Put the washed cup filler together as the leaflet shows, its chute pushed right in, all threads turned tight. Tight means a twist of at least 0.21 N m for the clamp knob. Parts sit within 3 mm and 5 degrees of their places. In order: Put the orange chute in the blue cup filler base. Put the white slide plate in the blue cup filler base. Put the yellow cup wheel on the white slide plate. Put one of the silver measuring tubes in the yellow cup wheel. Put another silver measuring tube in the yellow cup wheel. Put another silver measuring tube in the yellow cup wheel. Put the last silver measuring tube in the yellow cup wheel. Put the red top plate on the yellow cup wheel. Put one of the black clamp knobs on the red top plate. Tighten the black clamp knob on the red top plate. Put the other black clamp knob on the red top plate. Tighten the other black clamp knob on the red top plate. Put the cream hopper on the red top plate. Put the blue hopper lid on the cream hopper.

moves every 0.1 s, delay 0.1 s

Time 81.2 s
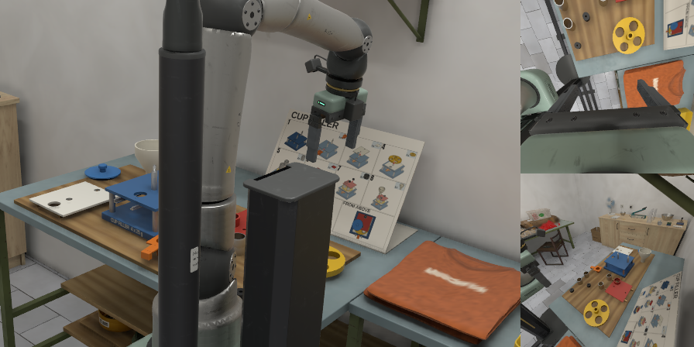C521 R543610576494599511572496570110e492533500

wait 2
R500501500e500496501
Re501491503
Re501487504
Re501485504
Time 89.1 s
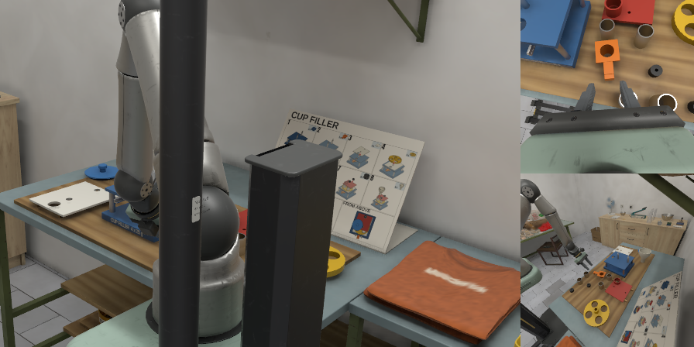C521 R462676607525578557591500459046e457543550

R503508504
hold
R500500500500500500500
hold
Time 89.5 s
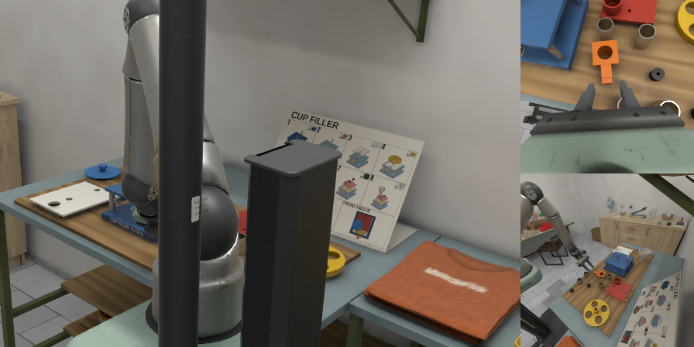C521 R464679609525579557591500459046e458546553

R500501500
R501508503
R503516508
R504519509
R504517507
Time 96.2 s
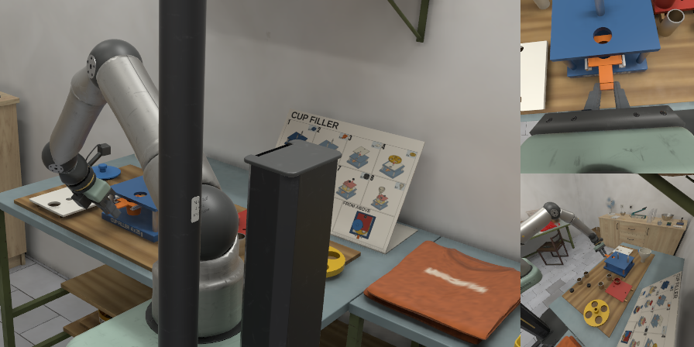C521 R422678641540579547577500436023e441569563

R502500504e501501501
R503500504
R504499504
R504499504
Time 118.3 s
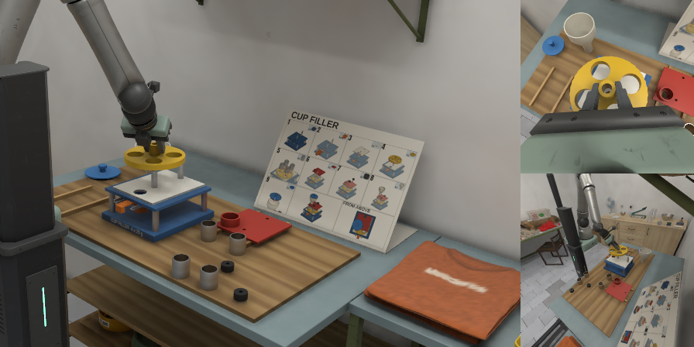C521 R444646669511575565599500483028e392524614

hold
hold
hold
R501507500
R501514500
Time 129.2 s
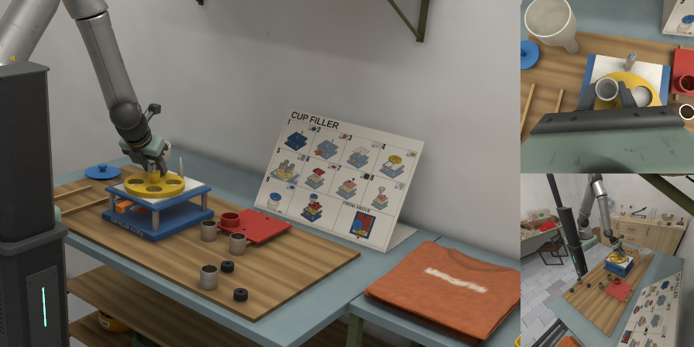C521 R443664680524581553591500458040e396533633

hold
hold
hold
hold
R497490494
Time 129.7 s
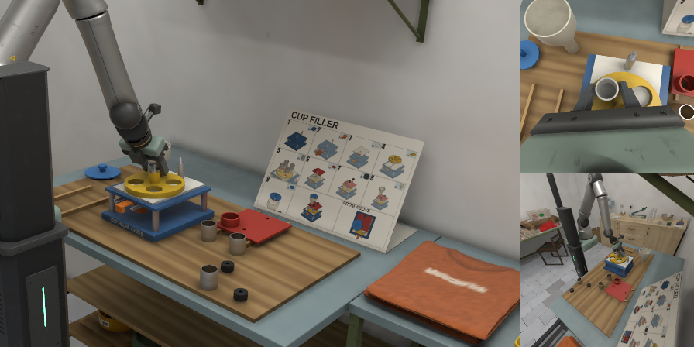C521 R443664680524581553591500458047e396533633

R495480489
R497478487500501500500
R502483489500503500500
R514490488501508500500
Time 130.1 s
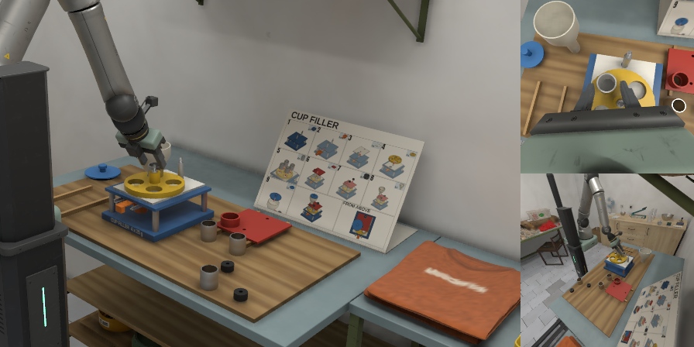C521 R442657676525581553591500458047e393528626

R526496485501512500513e505500494
R538502481501516499500e511505500
R546504476501520499500
R548505473501521499500
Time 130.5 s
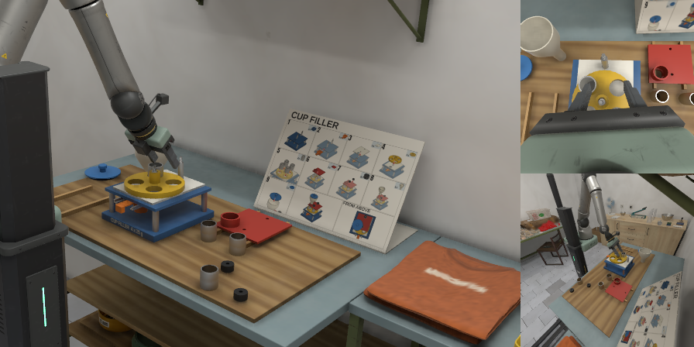C521 R453655670534580549582500443060e394528623

R547507470501521498500
R544510466501522498500
R540514463501523498500e517516516
R536517459501523498500
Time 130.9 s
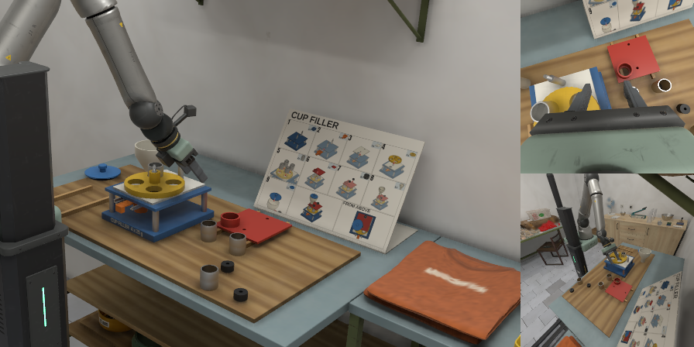C521 R473658656550579537559500419060e401533628

R531520457501523498500
R526521457500522497500
R522522459500520497500
R517519467500515498500e517522512
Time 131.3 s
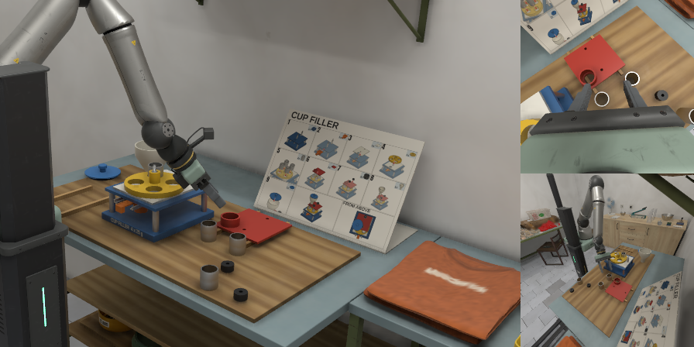C521 R488667638561577518528500404060e409542636

R513516476500511499500e515517507
R509516487500506499500e512516507
R508516496499502500500
R505509500
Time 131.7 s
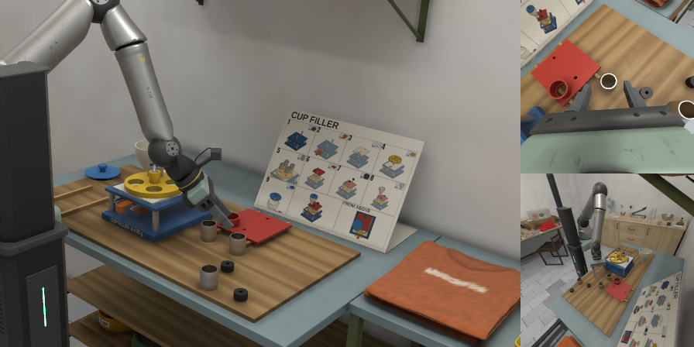C521 R494675627565575508511501401060e416551640

R501502500
hold
hold
R504509501
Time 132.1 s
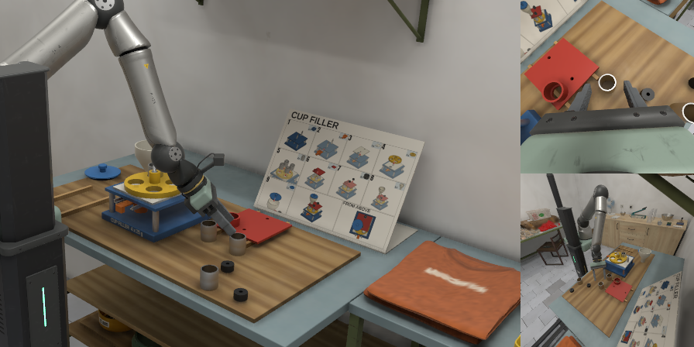C521 R495677627565576507510500401060e417553641

R508517501
R510519501
R509517500
R507514500
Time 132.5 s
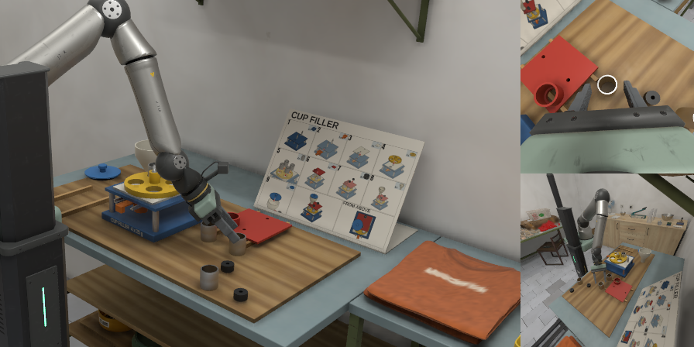C521 R498683627565576507511500401060e421559643

R506511501
hold
R501501500
hold
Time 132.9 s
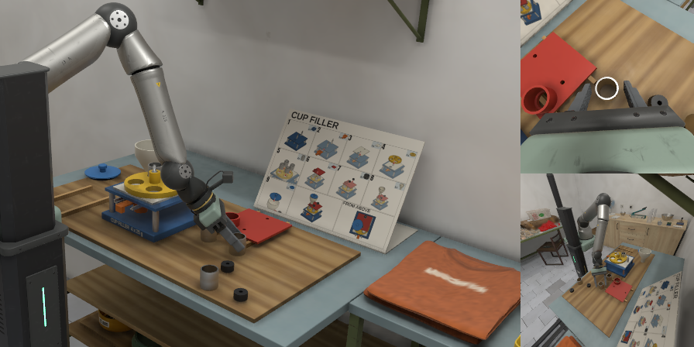C521 R501688627565576507511500401060e424564644

hold
R500500500500501500460
R500500500500501500460
R500500500500500500460
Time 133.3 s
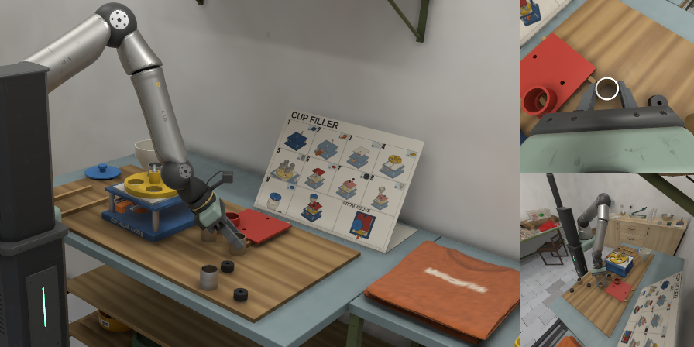C521 R501688627565576506510500400040e424564644

hold
R500498500
R499489500
R498480501e492481492
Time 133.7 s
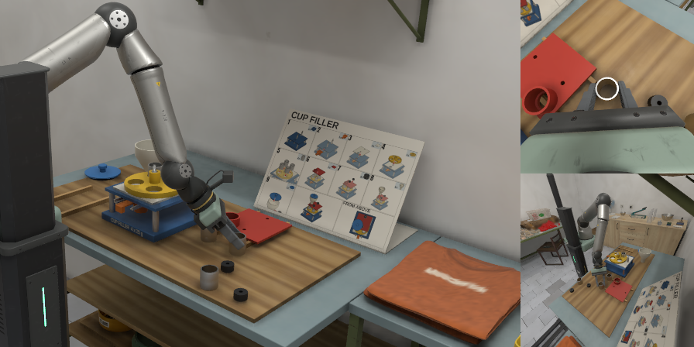C521 R501687627565576506510500400040e424564644

R494477506
R488477512
R480476520
R474475525
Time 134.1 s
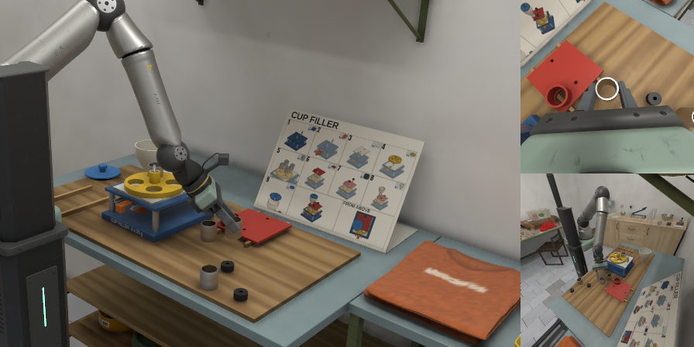C521 R497676631565576506510500401040e418555643

R471474528
R469473530e457478510
R468474531e455480508
R469475531
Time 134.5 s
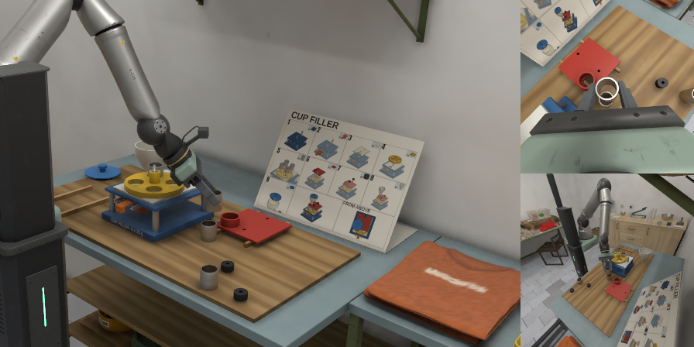C521 R483665644565576506510500400040e400545648

R468476531
R468477532
R468479531
R470482530
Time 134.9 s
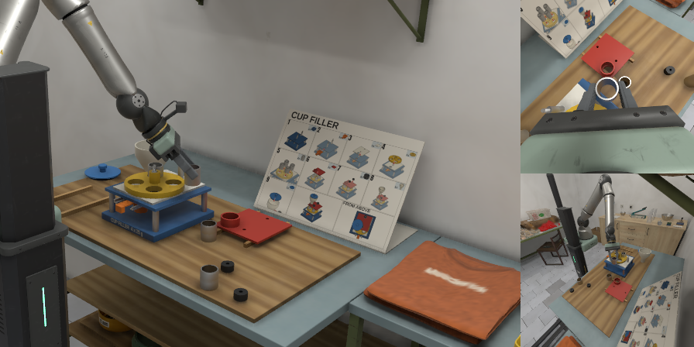C521 R469654658565576507510500400040e378538651

R475487525
R481494519
R489506512
R495516506
